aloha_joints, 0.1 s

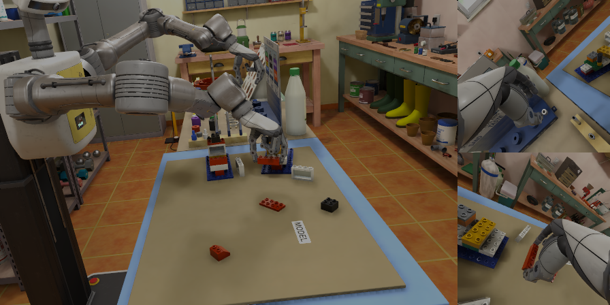R joints 85 54 -93 112 51 -77 108, 692 -173 90, -1 0 -100, 93 -37 -1, 39, tips 12 12 134, 16 86 135, 7 48 67, -11 47 60. L joints 97 77 -92 115 74 -52 55, 684 272 228, 0 0 -100, -98 21 0, 44, tips 14 -21 134, 26 -81 135, 7 -81 135, -11 -44 71. Torso joints 678. Base. Camera 575 -1170 520, 0 93 -37, 99 -4 -9
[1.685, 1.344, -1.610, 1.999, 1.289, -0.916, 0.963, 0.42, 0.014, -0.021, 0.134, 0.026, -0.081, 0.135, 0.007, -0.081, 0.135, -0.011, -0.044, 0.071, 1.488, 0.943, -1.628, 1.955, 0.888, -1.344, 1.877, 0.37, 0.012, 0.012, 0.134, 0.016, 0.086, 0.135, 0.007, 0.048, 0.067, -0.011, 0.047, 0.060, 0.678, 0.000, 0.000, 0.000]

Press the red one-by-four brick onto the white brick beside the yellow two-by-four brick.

[1.684, 1.344, -1.610, 2.000, 1.288, -0.915, 0.964, 0.42, 0.013, -0.020, 0.134, 0.026, -0.081, 0.135, 0.007, -0.081, 0.135, -0.011, -0.044, 0.071, 1.511, 0.850, -1.626, 1.877, 0.890, -1.301, 1.826, 0.23, 0.012, 0.035, 0.131, 0.018, 0.065, 0.132, 0.007, 0.048, 0.067, -0.011, 0.047, 0.060, 0.678, 0.000, 0.000, 0.000]
